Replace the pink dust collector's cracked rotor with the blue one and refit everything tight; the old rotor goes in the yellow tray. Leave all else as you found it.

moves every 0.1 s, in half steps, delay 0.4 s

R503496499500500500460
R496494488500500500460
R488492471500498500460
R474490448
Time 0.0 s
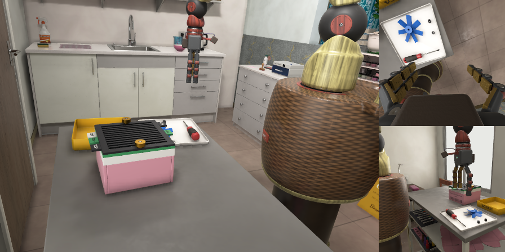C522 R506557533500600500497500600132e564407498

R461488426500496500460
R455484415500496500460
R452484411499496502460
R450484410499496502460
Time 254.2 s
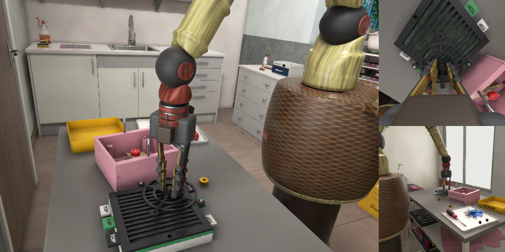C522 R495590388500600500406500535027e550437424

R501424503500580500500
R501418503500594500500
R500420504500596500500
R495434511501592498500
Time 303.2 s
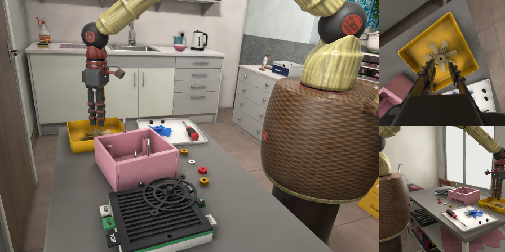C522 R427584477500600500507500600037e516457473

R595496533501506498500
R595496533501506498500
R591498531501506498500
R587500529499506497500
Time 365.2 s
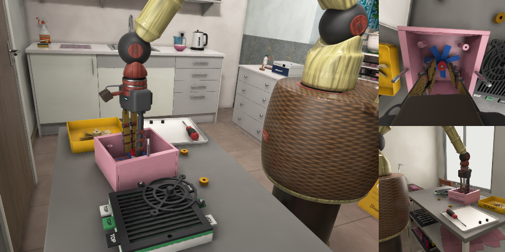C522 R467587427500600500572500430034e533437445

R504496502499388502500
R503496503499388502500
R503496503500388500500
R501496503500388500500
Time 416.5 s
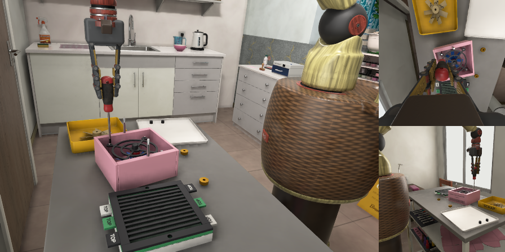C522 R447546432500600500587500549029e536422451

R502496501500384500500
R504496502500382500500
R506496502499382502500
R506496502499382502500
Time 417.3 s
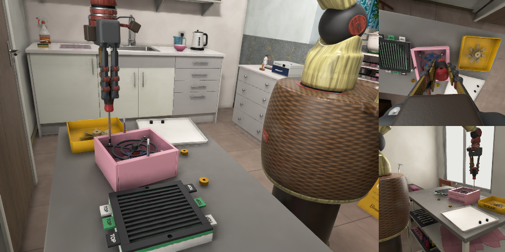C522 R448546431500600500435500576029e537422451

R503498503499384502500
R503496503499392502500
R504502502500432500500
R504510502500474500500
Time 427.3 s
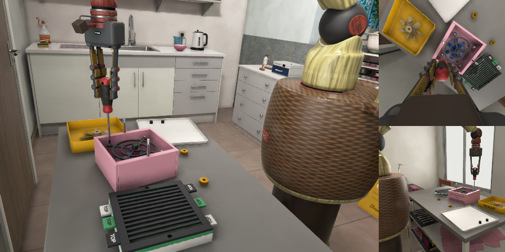C522 R447547432500600500591500458029e536423451

R503500503500492500500
R504498502500484500500
R504494502502488501500
R504488502
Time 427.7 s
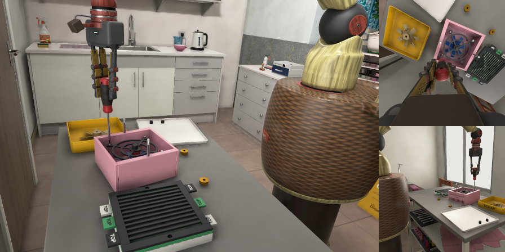C522 R447547432500600499583499445029e536423451

R503488503500498500500
hold
hold
hold
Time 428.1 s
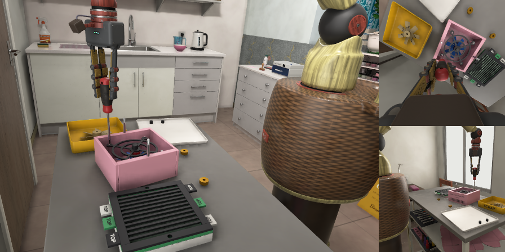C522 R447547432500600500587500451029e536423451

R502484501499476502500
R504472502499448502500
R506468500500424500500
R511474500500406500500
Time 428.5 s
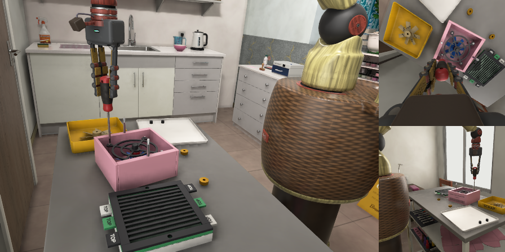C522 R448546432500600500587500452029e537422451

R515478500500398500500
R522484498500396500500
R527490498500398500500
R529492497500398500500
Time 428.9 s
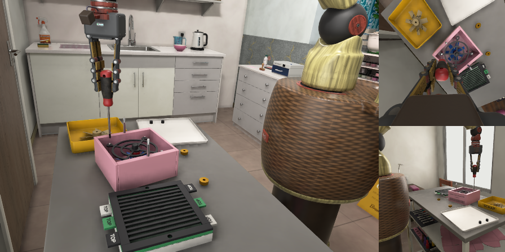C522 R448541432500600500600500493029e538420452

R532494496500396500500
R532496496500396500500
R532496496500398500500
R532496496500398500500
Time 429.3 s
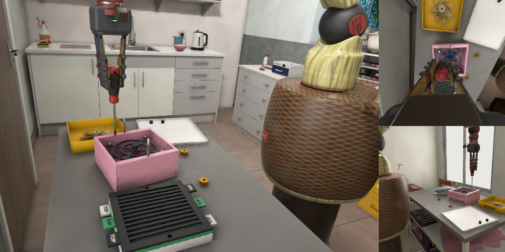C522 R452539431500600500576500565029e542417451

R532494496498396499500
R534494497498396499500
R532494496500396500500
R535496495500396500500
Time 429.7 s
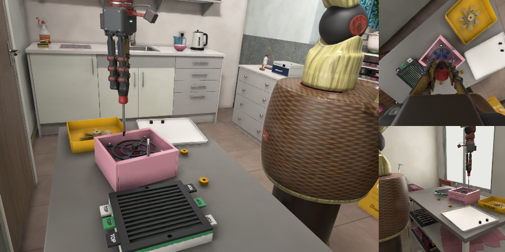C522 R459539430500600500508500600029e546414451

R533496494500396500500
R532496496500398500500
R531494498500398500500
R532496496500396500500
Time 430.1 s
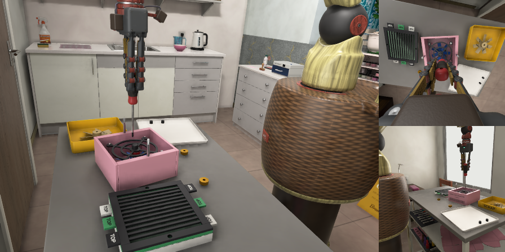C522 R466538428501600500435500576029e550411451

R532496496500396500500
R535496495500396500500
R532494496498398499500
R532494496498398499500
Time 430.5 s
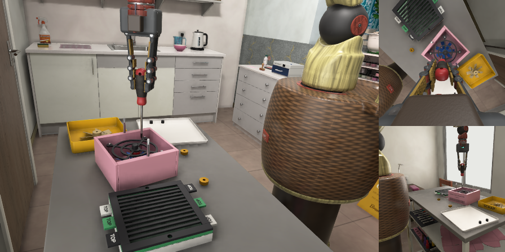C522 R472538427501600501400500509029e555408451

R532496496500396500500
R532496496500396500500
R532496496500400500500
R529494497498408499500
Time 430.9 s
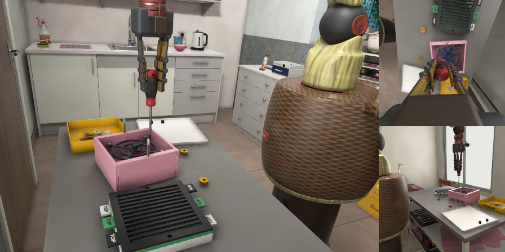C522 R479538426500600501423501437029e559406450

R520496499498444499500
R508496501500480500500
hold
hold
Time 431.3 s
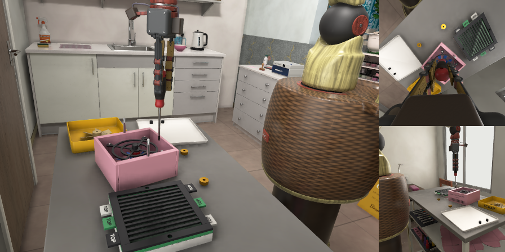C522 R485538424500600501488501401029e564403450

R501508503497496501500
R503522503497492501500
R502528505500492500500
R500524504500494500500
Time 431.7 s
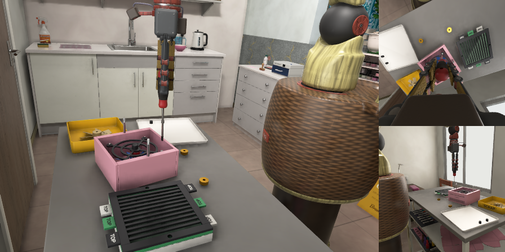C522 R487538424500600501505501400029e565403451

R501518503
R504514502
R504510502
R503506503
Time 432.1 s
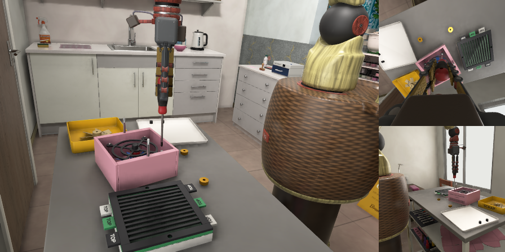C522 R487543424500600500510500401029e563404450

R503504503
hold
hold
hold
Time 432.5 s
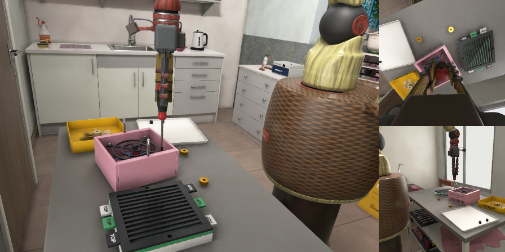C522 R487546424500600500511500401029e561406449

R503504503501524503500
R503504503501548503500
R503504503501558503500
R503504503500562500500
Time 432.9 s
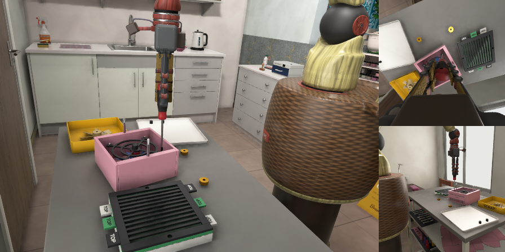C522 R487546424500600500511500401029e560406449

R503504503500584500500
R503504503502608501500
R503504503502618501500
R503504503502620501500
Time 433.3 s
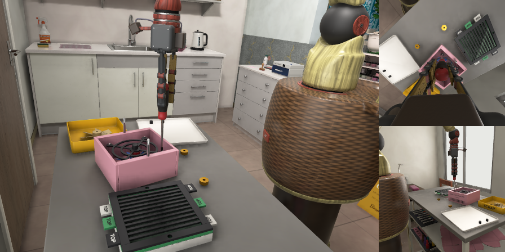C522 R487546424500600500477500403029e560406449

R503504503502620501500
R503504503502620501500
R503504503502622501500
R505504504502622501500
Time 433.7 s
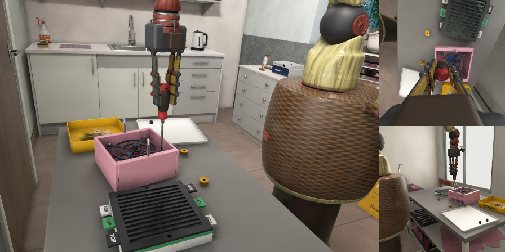C522 R487546424501600500415500448029e560406449

R505504504502620501500
R503504503502620501500
R502504505501620498500
R502504505500620500500
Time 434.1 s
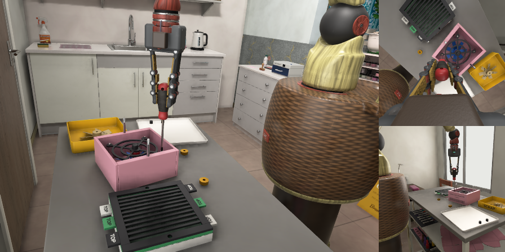C522 R487546424501600500406501535029e560406449

R505504504502622501500
R505504504502622501500
R503504503500620500500
R503504503501620498500
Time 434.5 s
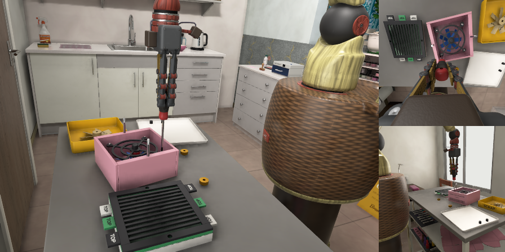C522 R486546424501600499468501595029e560407449

R503504503501620498500
R505504504500620500500
R505504504500622500500
R505504504500622500500
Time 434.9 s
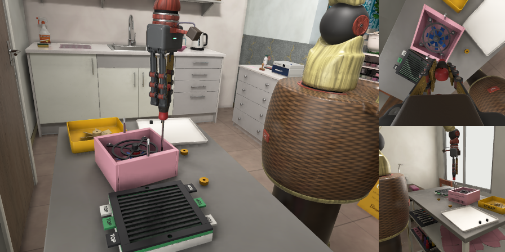C522 R486546424500600499554500584029e560406449

R503504503500620500500
R504504502500620500500
R504504502502622501500
R503506503500614500500
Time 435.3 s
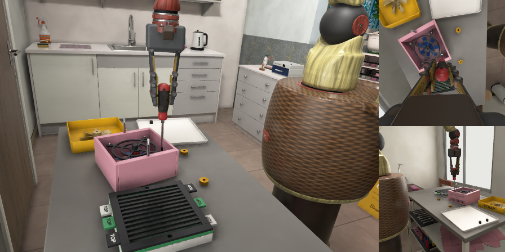C522 R486546424500600499600500509029e560406449

R503504503499570502500
R503504503499526502500
hold
hold
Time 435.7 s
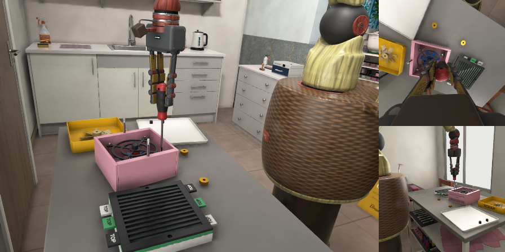C522 R486546424500600500570500428029e560406449

R503498503499490502500
R503490503499474502500
R504490502501438503500
R502490501501402503500
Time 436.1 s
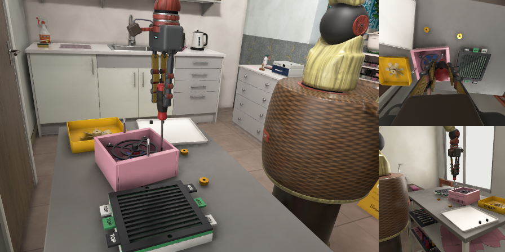C522 R486546424500600500553500415029e560406449

R504494502500386500500
R501496503500384500500
R501498503500384500500
R504496502500384500500
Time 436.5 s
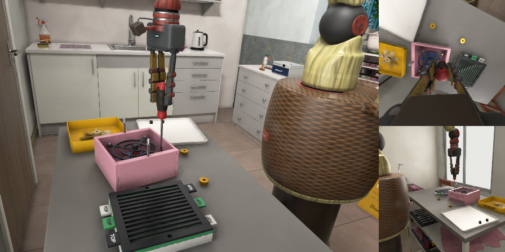C522 R486546424499600500578500438029e561406450

R504496502500384500500
R504496502500384500500
R504496502500382500500
R503496503500382500500
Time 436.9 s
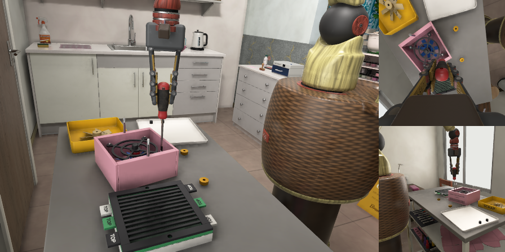C522 R486546424500600500598500520029e561406450

R503496503500384500500
R502496501498384499500
R502496501498382499500
R503498503499382502500
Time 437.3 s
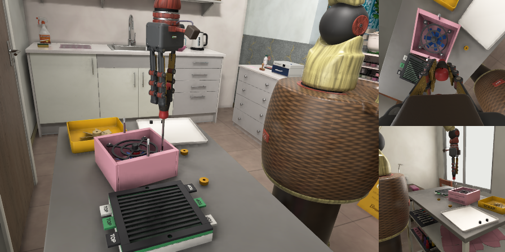C522 R487545424500600500546500589029e561406449

R503498503499382502500
R503496503499384502500
R503496503500384500500
R503496503502382501500
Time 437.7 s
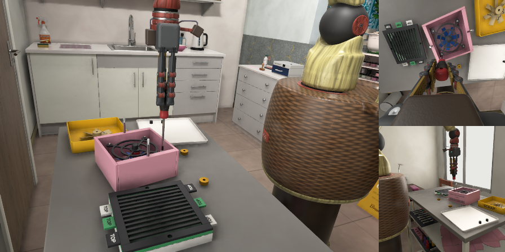C522 R487545424501600500461500592029e561406449

R501496503499382502500
R502496501499384502500
R503496503500384500500
R503498503500390500500
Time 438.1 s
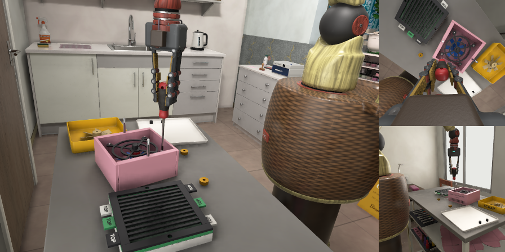C522 R487546424501600500404500529029e561406450

R501504503500432500500
R501510503499476502500
R504510502
hold
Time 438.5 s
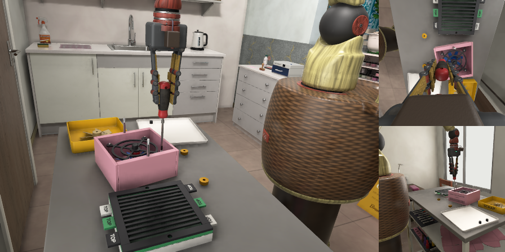C522 R487545424500600501416500445029e561406449

hold
hold
R503510503500550500500
R505510504500600500500
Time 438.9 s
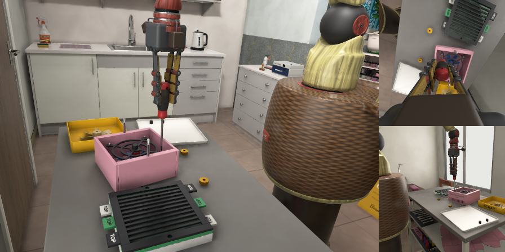C522 R487546424500600500430500429029e561406449

R505510504500620500500
R506510502500622500500
R506510502500622500500
R504508506502622501500
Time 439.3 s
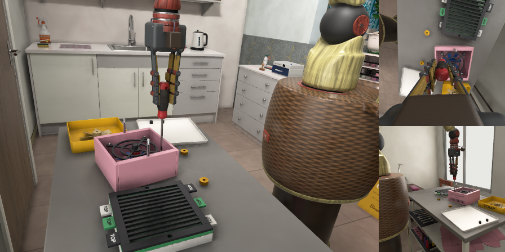C522 R486546424500600501414501448029e561406449

R504508506502622501500
R504508506502622501500
R505508504502622501500
R505508504503622499500
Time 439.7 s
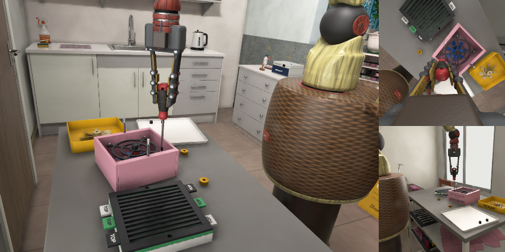C522 R487546424501600500406501535029e560407449

R505508504503622499500
R505508504500622500500
R507508505500622500500
R505508504500622500500
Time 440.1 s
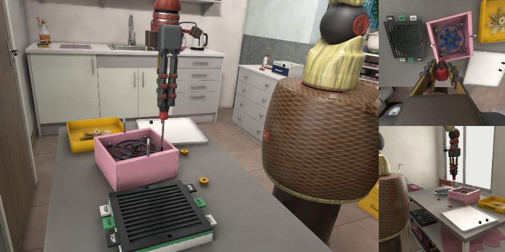C522 R487546424500600500469500595029e560407449

R505508504501622498500
R505508504501622498500
R506508502501622498500
R506508502500620500500
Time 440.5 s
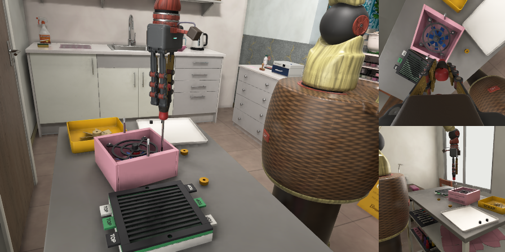C522 R487546424500600499555501584029e561406450

R506508502500620500500
R505508504500622500500
R503508503500622500500
R503508503500614500500
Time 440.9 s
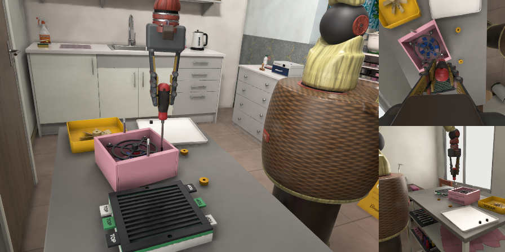C522 R486546424500600500600500509029e560407449

R503508503500572500500
R505508504500528500500
hold
hold
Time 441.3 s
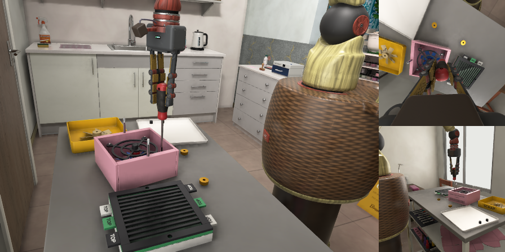C522 R487546424500600500570500429029e560407449

R506500502499492502500
R506494502499476502500
R504492502500438500500
R503492503500402500500
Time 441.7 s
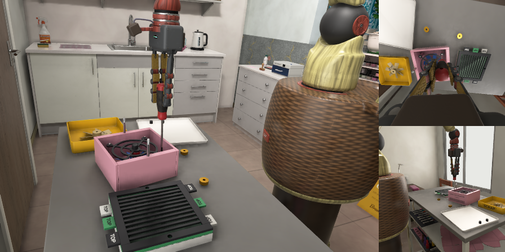C522 R487546424500600500553500415029e560407449

R503494503500386500500
R503496503499384502500
R504496502499384502500
R504496502500384500500
